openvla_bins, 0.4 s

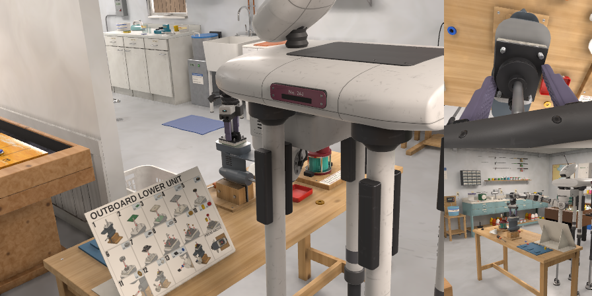R 39 -52 1890, 7 94 33, 40 -33 85, 64. Base. Camera 858, -7 -94 -33

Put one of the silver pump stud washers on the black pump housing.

123 85 112 127 116 124 135 128 128 128
